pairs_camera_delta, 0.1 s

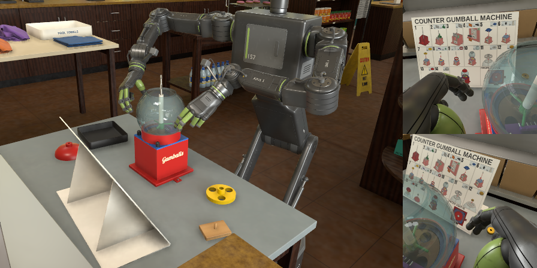R -231 -101 1350, 33 94 8, -66 29 -69, 70, tips 15 4 125, 24 89 125, 7 89 125, -10 40 66, -21 39 60. L -51 -39 1235, -46 63 62, 55 -35 76, 69, tips 15 -5 124, 23 -89 126, 7 -89 126, -10 -40 66, -22 -39 59. Base. Camera 722, 5 -90 -43

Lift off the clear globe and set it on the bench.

R: position x=+13 y=+6 z=-9 grip=+1 thumb thumb_x=+0 thumb_y=+0 thumb_z=+0 index index_x=+0 index_y=+0 index_z=+0 middle middle_x=+0 middle_y=+0 middle_z=+0 ring ring_x=+0 ring_y=+0 ring_z=+0 little little_x=+0 little_y=+1 little_z=+0 | L: position x=-16 y=-2 z=+7 rotation rx=+0.1 ry=-0.1 rz=+0.0 grip=+1 thumb thumb_x=+0 thumb_y=+1 thumb_z=+0 index index_x=+0 index_y=+0 index_z=+0 middle middle_x=+0 middle_y=+0 middle_z=+0 ring ring_x=+0 ring_y=+0 ring_z=+0 little little_x=+0 little_y=+0 little_z=-1 | base forward=+0 left=+0 turn_left=+0.0
